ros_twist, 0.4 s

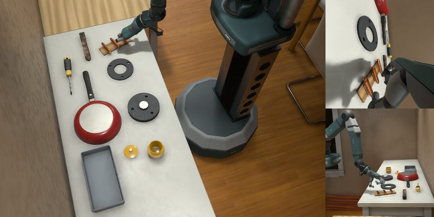R 506 -219 48, 14 -57 -81, 97 24 0, 30, tips 16 16 107, 16 78 107, 6 43 74. Base. Camera 793 875 1293, -21 -46 -87, -92 39 2

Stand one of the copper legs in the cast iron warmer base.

twist: {linear: {x: -0.001, y: 0.001, z: -0.038}, angular: {x: 0.00, y: 0.00, z: 0.00}}
gripper: {position: 0.017}
thumb: {thumb_x: 0.003, thumb_y: 0.015, thumb_z: -0.001}
index: {index_x: 0.003, index_y: -0.013, index_z: -0.002}
middle: {middle_x: 0.000, middle_y: 0.000, middle_z: 0.000}
cmd_vel: {linear: {x: 0.000, y: 0.000}, angular: {z: 0.000}}
